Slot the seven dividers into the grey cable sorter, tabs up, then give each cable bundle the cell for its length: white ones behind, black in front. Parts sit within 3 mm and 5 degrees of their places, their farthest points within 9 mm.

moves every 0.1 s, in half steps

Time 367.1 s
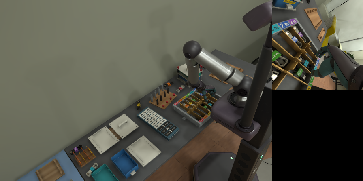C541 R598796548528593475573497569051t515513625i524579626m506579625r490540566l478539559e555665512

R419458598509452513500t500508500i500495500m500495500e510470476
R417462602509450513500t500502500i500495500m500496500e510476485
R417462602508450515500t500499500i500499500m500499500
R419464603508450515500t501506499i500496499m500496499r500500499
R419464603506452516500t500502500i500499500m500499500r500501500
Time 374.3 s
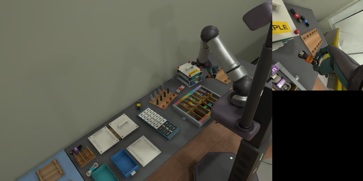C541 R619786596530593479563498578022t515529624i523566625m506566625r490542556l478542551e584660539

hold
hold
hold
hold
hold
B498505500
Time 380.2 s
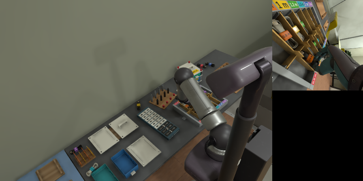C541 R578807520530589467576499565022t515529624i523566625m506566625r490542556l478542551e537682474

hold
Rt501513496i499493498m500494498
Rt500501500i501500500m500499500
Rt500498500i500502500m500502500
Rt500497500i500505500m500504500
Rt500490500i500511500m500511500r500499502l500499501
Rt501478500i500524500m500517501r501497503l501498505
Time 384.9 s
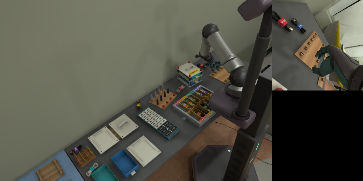C541 R632796628524594474574500567037t515521624i524573625m506573625r490540566l478539560e594673571

hold
hold
hold
hold
hold
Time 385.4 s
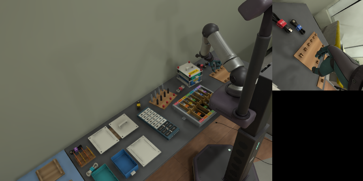C541 R633796629524594474574499567037t515521624i524573625m506573625r490540566l478539560e595674572

hold
hold
R502498501
R505498513503498504500
R507500530506498505500
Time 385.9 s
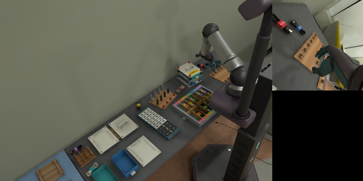C541 R633796630523594475574500567037t515521624i524573625m506573625r490540566l478539560e595674572

R514500562513494511500
R519502589517492515500
R524502610520490519500
R526502620521490521500
R528502625522490524500
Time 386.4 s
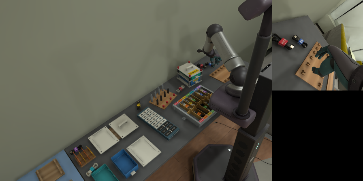C541 R636797649514598486570500571037t515521624i524573625m506573625r490540566l478539560e603678577

R528502625522490524500
R526510615523490522500
R524518601520492519500
R517524570515494514500
R508526542
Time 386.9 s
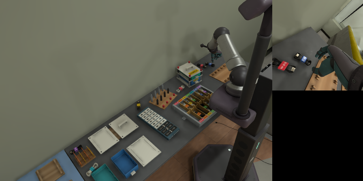C541 R640801670501600499566500575037t515521624i524573625m506573625r490540566l478539560e617688583

R505520518505498504500
hold
hold
hold
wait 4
R497496496
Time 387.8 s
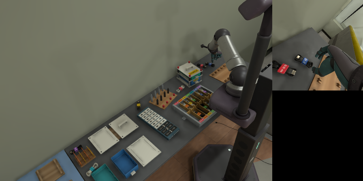C541 R641803672500600500566500575037t515521624i524573625m506573625r490540566l478539560e619691584

hold
R497496496
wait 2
R499498497
hold
R499502497
R499514497e507514504
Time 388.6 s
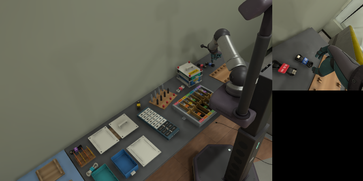C541 R640803672500600500566500575037t515521624i524573625m506573625r490540566l478539560e618691583

R499530497
R501548498
R501558498
R501556498
R499544497
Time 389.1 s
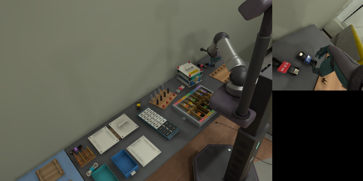C541 R640812672500600500566500575037t515521624i524573625m506573625r490540566l478539560e619698585

R499528497
hold
hold
hold
hold
hold
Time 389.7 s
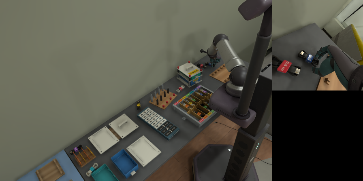C541 R640815672500600500566500575037t515521624i524573625m506573625r490540566l478539560e618702585

Rt500512500i500490500m500489500
hold
Rt500507500i500493500m500493500
Rt500506498i499500499m500500499r500500499l500500499
Rt502517494i499495498m500496497r500500497l501501498
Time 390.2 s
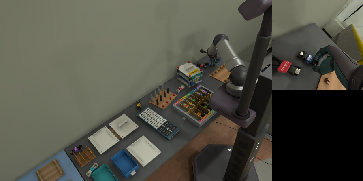C541 R640815672500600500566500575025t515527625i523567625m506567625r490540565l478539559e618702585

Rt503527490i498490497m500490495l501501497
R501488498t503524491i499488496m500489495r500500497
R501472498t502525491i498485496m500486495r500500497l501500498
R501446498r500500497l500500498
R499416497i498485496r500500497l500500498
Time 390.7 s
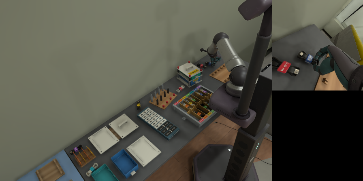C541 R640811672500600500566500575022t515530624i523567625m507567625r490540561l479540555e618699585

R512398490498500499500t503525491r500500497l500500498
R534396476497502496500
R565414458495504493500m499487495r500501498l500501498
R590440444492506489500e530432479
R608462434490506488500
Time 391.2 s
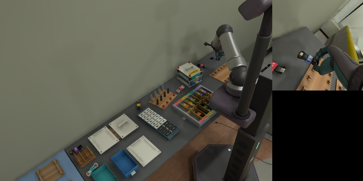C541 R650795666504600497567500574022t515530624i524567625m506566625r490541558l478541552e621683581

R614478431489508486500r500501499l500501498
R617484428489508486500
R618488426487508485500
R615488429489508486500t504525491r499501499
R611488432488506488500
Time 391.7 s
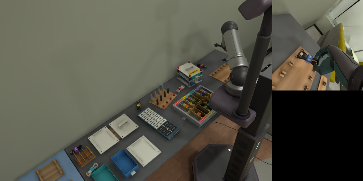C541 R673792652513599489571499570022t515530624i524567625m506566625r490542556l478542551e627677579

R592490443492506489500e530488493
R570490456493504492500
R544494470
R524496483497502496500
hold
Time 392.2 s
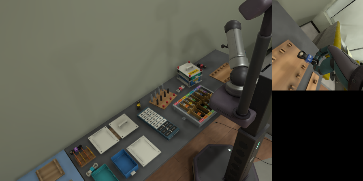C541 R685791645517597485572498569022t515529624i524567625m506566625r490542556l478542551e631675578

hold
hold
hold
B500502500
B500507500
B500515500
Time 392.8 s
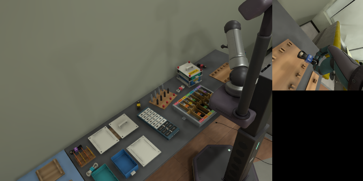C541 R684791644517597484573498569022t515529624i524567625m506566625r490542556l478542551e630675577

B500524500
B501532500
B501539499
B501545499
B500551500
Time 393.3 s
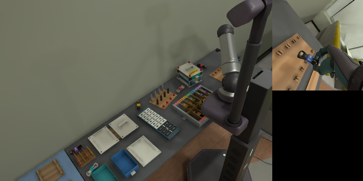C541 R668791631517597484573498569022t515529624i524567625m506566625r490542556l478542551e616675566

B501557500
B501562499
B501565499
B501568500
B501570500
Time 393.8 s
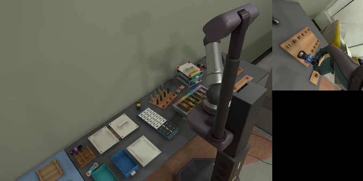C541 R641791609517597484573498568022t515529624i524567625m506566625r490542556l478542551e590675545

B501571499
B501571499
B501571499
B501569500
B501566500
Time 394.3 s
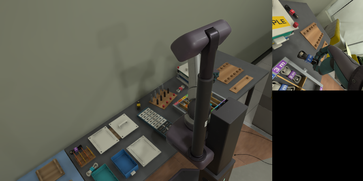C541 R612791585517597484573498568022t515529624i524567625m506566625r490542556l478542551e560675521

B501563499
B501559499
B500554499
B500548500
B501541500
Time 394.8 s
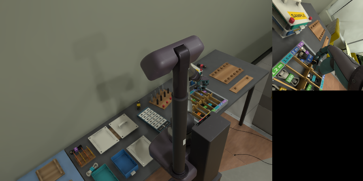C541 R589791567517597484573498568022t515529624i524567625m506566625r490542556l478542551e536676502

R501498498 B501534500
B501527500
B500520500
B500512500
hold
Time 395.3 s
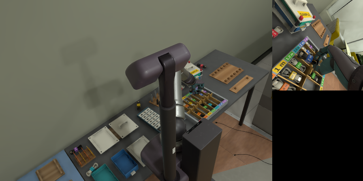C541 R580791560517597484573498568022t515529624i524567625m506566625r490542556l478542551e526675494

hold
R519498494498502499500 B500500500
R538494485495504496500
R572488471490506488500
R601484462486508484500
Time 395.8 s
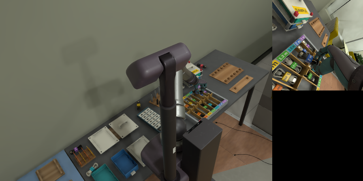C541 R587790557520596481574498567022t515529624i524567625m506566625r490542556l478542551e527676493

R622484455482512482500
R627488453482512482500
R619506456484512483500
R603528461485510486500
R571540472e538554509
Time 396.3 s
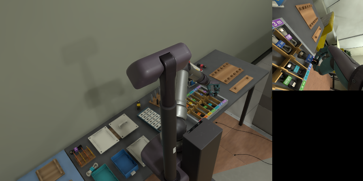C541 R610791549528590468579497561022t515529624i524567625m506566625r490542556l478542551e537682494

R539542483e524546510
R516528490e513528506
R504514495499500497500e503516504
hold
hold
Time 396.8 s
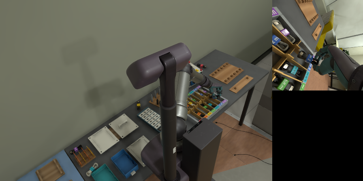C541 R614796548530589466580497561022t515529624i524567625m506566625r490542556l478542551e540688495

hold
hold
R497508496
R495516496499498502500t503525491i498485495r500501499
R494528495
R495532497
